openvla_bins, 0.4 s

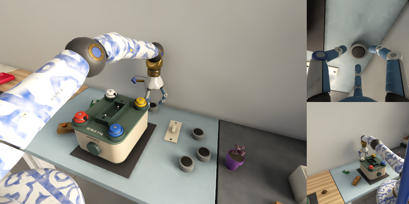R -4 -1 785, -4 82 56, 51 -47 72, 63, tips 0 -40 146, 34 20 146, -34 20 146. Base. Camera 495, 5 -82 -57

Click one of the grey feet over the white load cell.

127 142 138 128 128 128 108 128 129 128 126 127 128 130 127 128 128 128 128
